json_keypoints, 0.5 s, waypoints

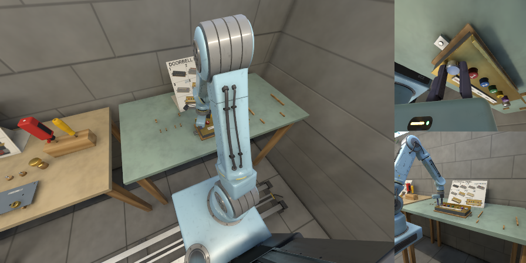R 451 -51 63, 1 0 -100, 85 -52 1, 24. Base. Camera 10 157 615, 57 -23 -79, -38 -93 0
{"arm": {"points": [449.7, -50.4, 182.8, 432.0, -39.0, 62.6, 469.7, -62.1, 62.9]}, "base": [0.0, 0.0, 0.000]}

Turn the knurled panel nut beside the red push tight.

{"arm": {"points": [437.4, -56.9, 183.1, 438.8, -46.4, 63.2, 437.4, -66.7, 63.1]}, "base": [0.0, 0.4, 0.000]}
